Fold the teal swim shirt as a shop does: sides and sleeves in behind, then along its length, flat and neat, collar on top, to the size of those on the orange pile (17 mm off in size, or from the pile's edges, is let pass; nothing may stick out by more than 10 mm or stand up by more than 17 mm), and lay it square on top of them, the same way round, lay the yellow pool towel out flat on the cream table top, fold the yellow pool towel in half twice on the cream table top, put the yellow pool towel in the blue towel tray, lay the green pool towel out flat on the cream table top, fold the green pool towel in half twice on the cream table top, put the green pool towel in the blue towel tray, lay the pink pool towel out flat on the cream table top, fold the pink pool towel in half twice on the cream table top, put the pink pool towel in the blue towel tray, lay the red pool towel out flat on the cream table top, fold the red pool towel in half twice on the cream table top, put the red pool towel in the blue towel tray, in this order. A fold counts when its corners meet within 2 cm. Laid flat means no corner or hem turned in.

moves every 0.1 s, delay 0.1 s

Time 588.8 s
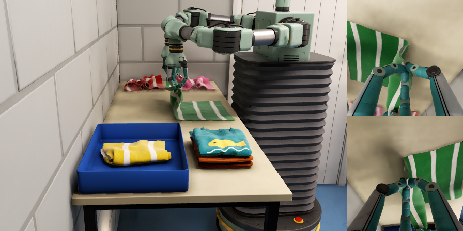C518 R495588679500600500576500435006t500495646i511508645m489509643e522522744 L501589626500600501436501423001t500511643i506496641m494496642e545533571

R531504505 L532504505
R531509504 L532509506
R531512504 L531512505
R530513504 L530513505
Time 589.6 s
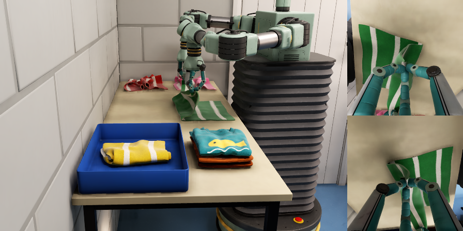C518 R513594681500600500576500435006t500495646i511508645m489509643e523527750 L520594629501600501436501423001t500511643i506496641m494496642e549538565

R524516503 L525516503
R523516503 L524516503
R522516503 L522516502
R521516502 L521516502
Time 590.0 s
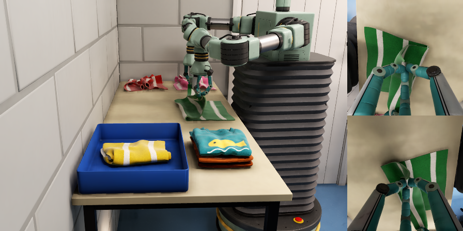C518 R521599682500600500576500435006t500495646i511508645m489509643e523531751 L527599630501600501436501423001t500511643i506496641m494496642e551543563

R520516502 L520516502
R519516502 L519516502
R517516502 L518516502
R516516502 L517516502
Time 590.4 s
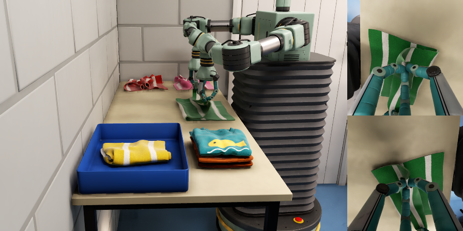C518 R527605683500600500576500435006t500495646i511508645m489509643e523535752 L534605630501600501436501423001t500511643i506496641m494496642e552547562

R515515502 L516515502
R514514501 L514514502
R512513501 L512513502
R511512501 L511512502
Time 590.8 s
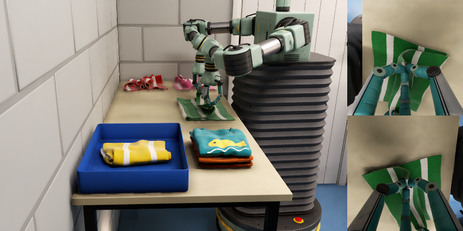C518 R531610683500600500576500435006t500495646i511508645m489509643e523539751 L538610631501600501436501423001t500511643i506496641m494496642e553551562

R510511501 L510511501
R509510501 L509510501
L507507501
R504503501
